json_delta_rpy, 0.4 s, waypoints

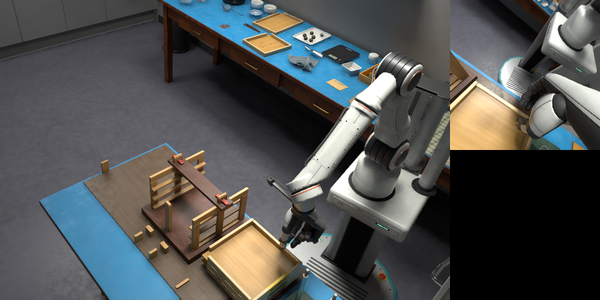R 458 -111 122, 36 -8 -93, -91 17 -37, 26, tips 21 42 176, 34 90 178, 9 90 177, -14 57 94, -30 56 85. Base. Camera 1330 203 1255, -63 -43 -65, -61 79 7

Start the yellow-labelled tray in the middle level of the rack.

{"arm": {"position": {"x": -0.9, "y": -1.5, "z": -35.2}, "rotation": {"roll": 0.2, "pitch": -0.1, "yaw": -0.3}, "thumb": {"thumb_x": 0.3, "thumb_y": -0.5, "thumb_z": 0.2}, "index": {"index_x": -0.3, "index_y": 0.0, "index_z": 0.3}, "middle": {"middle_x": 0.1, "middle_y": -0.3, "middle_z": 0.3}, "ring": {"ring_x": -0.1, "ring_y": 0.0, "ring_z": 0.0}, "little": {"little_x": 0.5, "little_y": -0.1, "little_z": 0.0}}, "base": {"forward": 0.0, "left": -0.1, "turn_left": 0.0}}
